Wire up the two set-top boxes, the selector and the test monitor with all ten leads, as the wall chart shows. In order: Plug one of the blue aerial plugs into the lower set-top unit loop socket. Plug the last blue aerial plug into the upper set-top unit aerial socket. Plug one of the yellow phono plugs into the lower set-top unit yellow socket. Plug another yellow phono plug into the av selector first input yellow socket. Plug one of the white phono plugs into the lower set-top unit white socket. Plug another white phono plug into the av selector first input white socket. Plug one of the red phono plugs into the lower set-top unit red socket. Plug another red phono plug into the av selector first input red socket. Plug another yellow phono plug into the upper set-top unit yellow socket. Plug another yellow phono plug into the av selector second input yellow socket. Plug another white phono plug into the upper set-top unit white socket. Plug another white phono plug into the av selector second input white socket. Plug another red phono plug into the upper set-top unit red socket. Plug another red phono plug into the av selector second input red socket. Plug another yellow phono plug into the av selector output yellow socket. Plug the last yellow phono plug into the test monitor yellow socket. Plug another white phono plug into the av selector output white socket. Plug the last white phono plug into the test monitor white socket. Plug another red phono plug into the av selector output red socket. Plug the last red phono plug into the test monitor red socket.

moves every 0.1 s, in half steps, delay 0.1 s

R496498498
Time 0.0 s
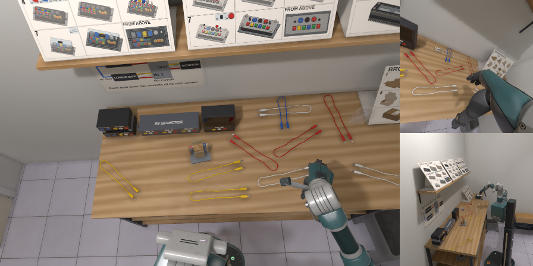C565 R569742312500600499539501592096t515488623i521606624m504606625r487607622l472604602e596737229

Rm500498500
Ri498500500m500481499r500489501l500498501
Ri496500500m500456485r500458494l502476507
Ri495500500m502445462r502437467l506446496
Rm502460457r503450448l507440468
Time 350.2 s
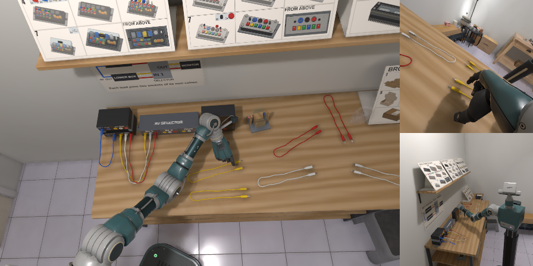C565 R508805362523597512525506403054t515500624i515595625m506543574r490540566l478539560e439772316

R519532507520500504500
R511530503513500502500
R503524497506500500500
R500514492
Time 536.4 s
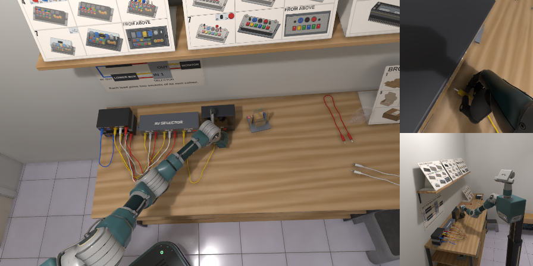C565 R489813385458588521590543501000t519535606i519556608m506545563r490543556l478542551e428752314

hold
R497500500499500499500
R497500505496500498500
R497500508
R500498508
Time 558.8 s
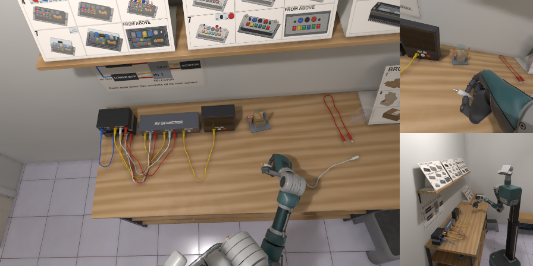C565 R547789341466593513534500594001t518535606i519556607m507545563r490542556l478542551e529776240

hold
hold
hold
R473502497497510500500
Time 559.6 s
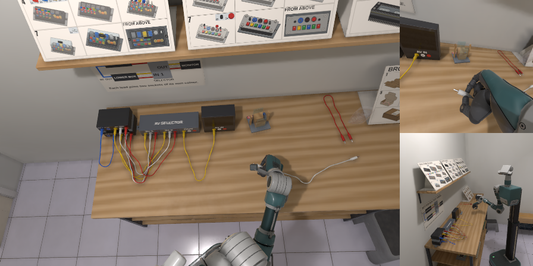C565 R532792341467594512551507586001t518535606i519556607m507545563r490543556l478542551e516778240

R377518498483550505500t501508497i501492496e482502510
R380516498484550506500t502509496i502491495e489504529
R380518501484548506500t502510495e489506548
R380520510485548508500t501511495i502489494e486504569
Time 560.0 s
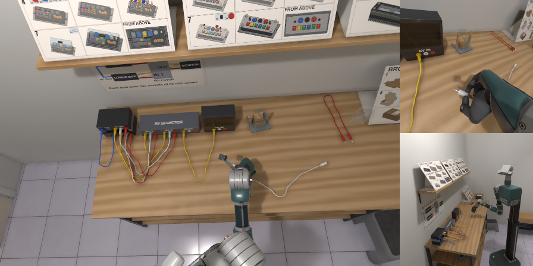C565 R506796341467593513577519560000t518535606i519556607m507545563r490543556l478542551e512779245

R384522523485546511500e483500585
R392524541487544512500t501512494i501488493e469496595
R398526554489542512500t502512494e434490588
R406526569492540512500e411484580
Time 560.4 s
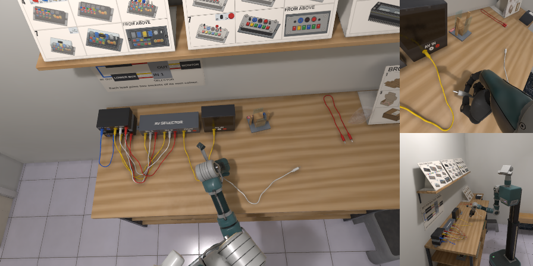C565 R482801348464592515590531530000t517535606i520555607m507545563r490543556l478542551e504778263

R412526573495534512500e409474576
R428522570497528511500e425470570
R444518561497524508500
R461514543498518507500
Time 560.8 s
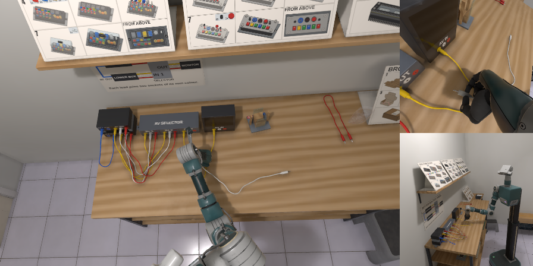C565 R465807364460589520592539506000t517535606i520555607m507545563r490543556l478542551e487772278

R474508528501510504500
R487502512501504501500
R494498503t503508496i501492495
Rt502505498i500495497
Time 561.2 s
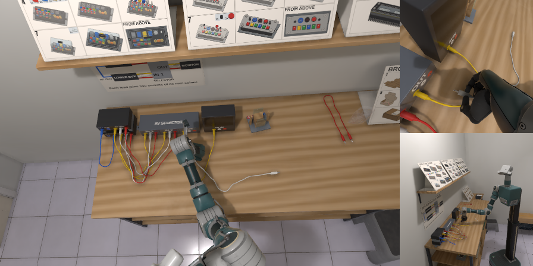C565 R460809370459589523591542499000t517535606i520555607m507545563r490543556l478542551e484770282

hold
hold
hold
hold
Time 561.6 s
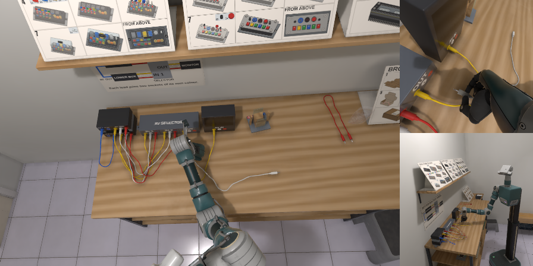C565 R460809370459589523591542500001t518535606i519556608m507545563r490543556l478542551e484770282

R502498496
hold
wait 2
R492504512500502500500
R486510529
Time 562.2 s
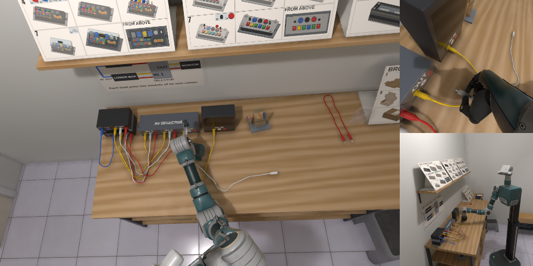C565 R460809370459589523591542500001t518535606i519556608m507545563r490543556l478542551e484769282

R481516541501502501500
R480518547
R485512546503502500500t501507497i501493496
R492506542t501508497
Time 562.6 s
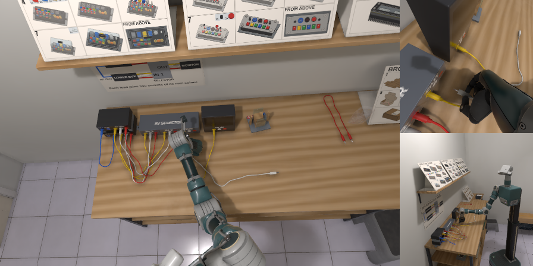C565 R456813380459588523591542499001t518535606i519556608m507545563r490543556l478542551e480764291

R495504531t502509496i502492495
R499500520t502510495i502491495
R500498508t501509496
Rt500505498i500494497
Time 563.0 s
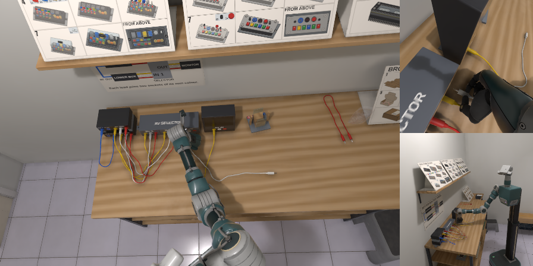C565 R455814386459588524591542498000t519535606i519556608m507545563r490543556l478542551e480761296

Ri500495497
hold
R500498497t501505498
R499498501503502500500
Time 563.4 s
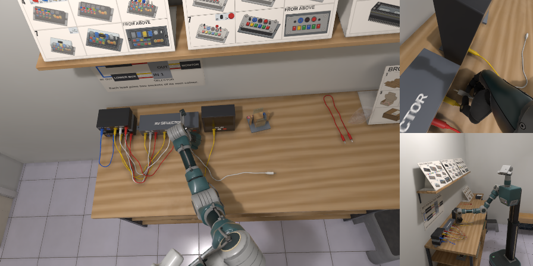C565 R455814386459588524591542498001t518535607i519556608m507545563r490543556l478542551e480761296

R500498506503504500500
R500498508
R501496510
R500496508
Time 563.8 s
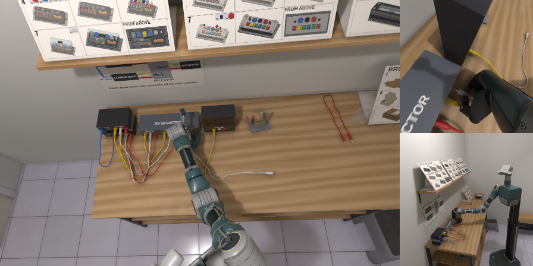C565 R455814388460588526590542497001t518535607i519556608m507545563r490543556l478542551e479759298

R500498506
R500498506
R501498507
R500498506
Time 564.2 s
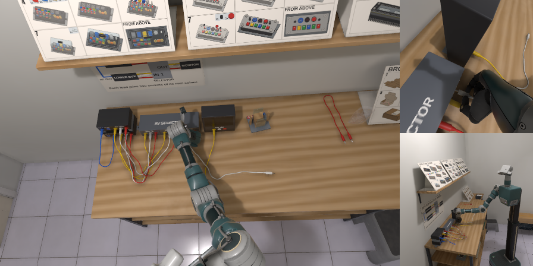C565 R455814390460588526591542497001t518535607i519556608m507545563r490543556l478542551e479758299

Rt502507497i501493497
Rt502508496i501492496
Rt502509496
Rt503512494i503489493
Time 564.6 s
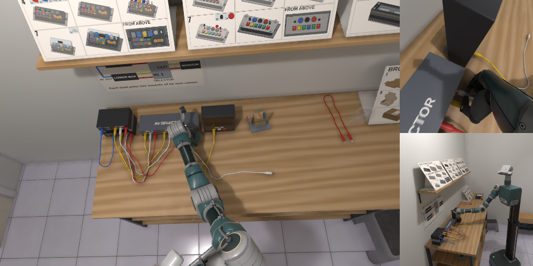C565 R455814390460588526590542497000t517535606i519556608m507545563r490543556l478542551e479758300

R500496508t504519489i504483488m500500501
R498496515t504521487i505480486
R499496517
R500494518
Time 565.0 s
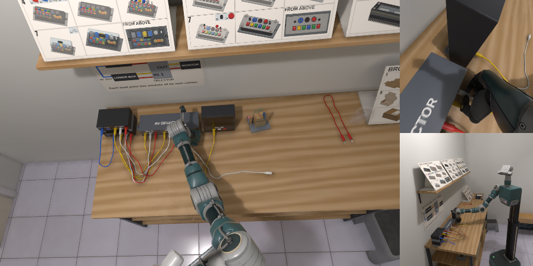C565 R454814391460588526591542497000t517536606i519556608m507545563r490543556l478542551e479756302

R499494520m500500499
R500494521i505480485
hold
hold
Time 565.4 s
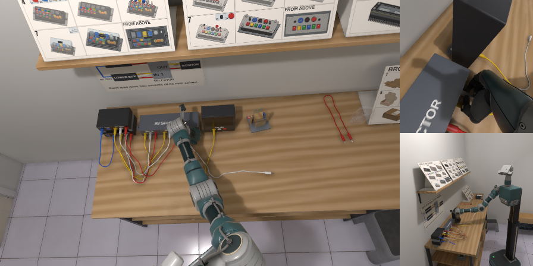C565 R454814393460588525591542497000t516536605i519556608m507545563r490543556l478542551e478754304

R500496500t503516491i503484490
R499498490500500500500t501506497i501494497
R499498490t500499500i499500500
Ri499501500
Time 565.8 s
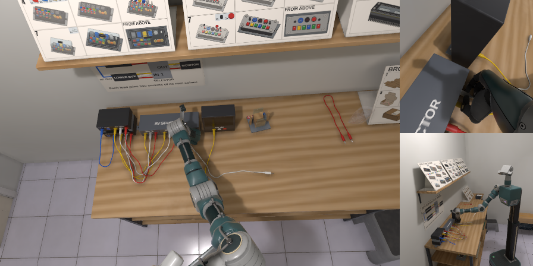C565 R455814393460588526590542497000t517536606i519556608m507545562r490543556l478542551e479755302

R499500493t500498500i500502500
R499500493t500498500i500502500
Rt499494500i499507500m500500502r500499501l500499501
Rt500493500i499508499m500499506r500500503
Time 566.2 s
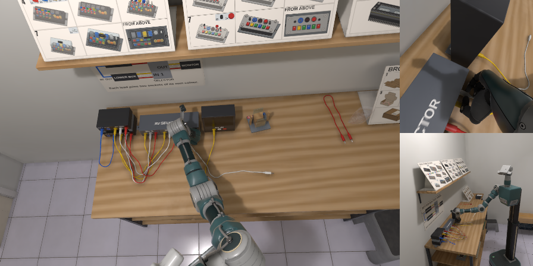C565 R454815392460588525591542497004t517533606i518559608m507545563r490543556l478542551e478756302

R503490495t500496500i499505499m500498507r500499504l501498505
R506482492t501500500i500501500m500499507r500499503l501499504
R511472482m500500506r500497504l501498504
R513464472501498501500r500498504l501499503
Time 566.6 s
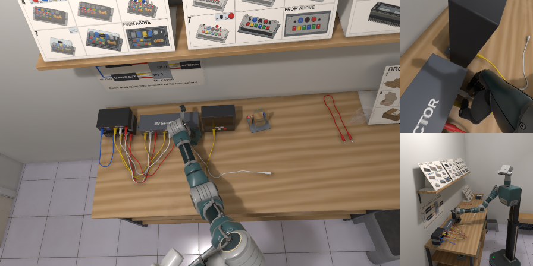C565 R455812391460588525591542497011t517528606i517565608m507543571r490541560l479539555e479758300

R510460454501496501500r500498503
R508460440503496500500r500500502l500500502
R505466442r500500502e514530458
R504476456501498499500e513520472
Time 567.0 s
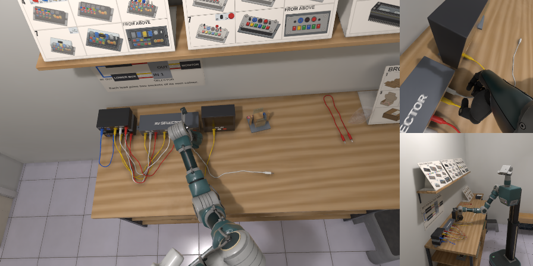C565 R458804381459587526590543499010t517529606i518565608m507543574r490539564l479538558e481765290

R501488477500498500500r500501501l500501501
R499496490r500501501
hold
hold
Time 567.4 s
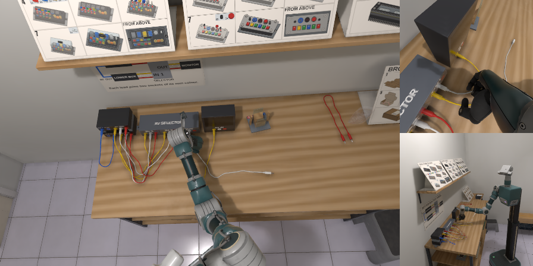C565 R458802377459587526590543500010t517529606i518565608m507543574r490540566l478539560e482766288

R526500490500510497500t500499501
R558500483500520494500
R591502475500532492500t500499500
R613502471498542489500
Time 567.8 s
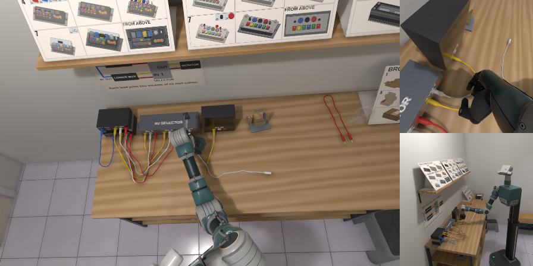C565 R466802375464588529591540491011t517528607i518565608m507543574r490540566l478539560e485769285

R625504466496548487500
R625504466496548487500
R625504466495548488500
R625504466494548487500
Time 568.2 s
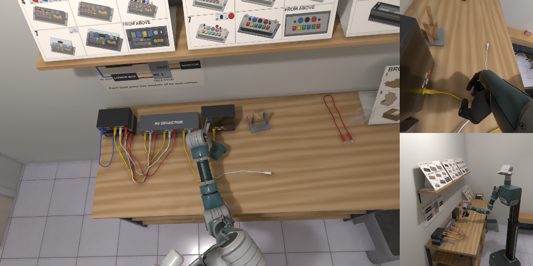C565 R493803369483591537586532460011t517528606i518565608m507543574r490540566l478539560e492772282

R626504467492548488500e541504509
R626504467491548490500e545500514
R625502469491548490500
R625502469491548490500e524492524
